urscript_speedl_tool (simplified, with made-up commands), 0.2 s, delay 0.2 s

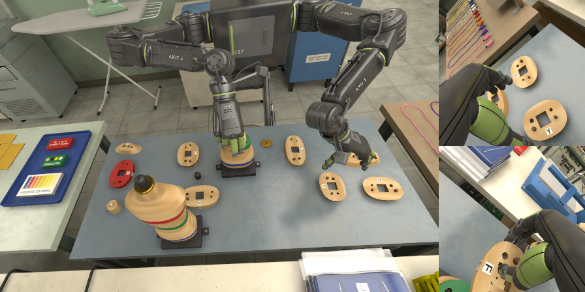R -10 493 388, -2 100 0, 12 0 -99, 29, tips 15 25 124, 23 69 125, 6 69 125, -10 43 56, -22 41 51. L 305 585 352, 0 100 0, -100 0 5, 93, tips 15 7 124, 21 -101 126, 4 -101 125, -13 -101 122, -28 -101 104. Base. Camera 738, -9 78 61, 99 11 0

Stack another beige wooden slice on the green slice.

right: speedl(in_tool([0.040, -0.031, 0.001, 0.02, -0.02, -1.12]), a=5)
right: rq_move(219)
right: set_thumb([0.000, 0.000, 0.000])
right: set_index([0.000, 0.000, 0.000])
right: set_middle([0.000, 0.000, 0.000])
right: set_ring([0.000, 0.000, 0.000])
right: set_little([0.000, 0.000, 0.000])
left: speedl(in_tool([0.000, 0.000, 0.000, 0.00, 0.00, 0.00]), a=5)
left: rq_move(7)
left: set_thumb([0.000, 0.000, 0.000])
left: set_index([0.000, 0.000, 0.000])
left: set_middle([0.000, 0.000, 0.000])
left: set_ring([0.000, 0.000, 0.000])
left: set_little([0.000, 0.000, 0.000])
set_base([0.000, 0.000, 0.00])
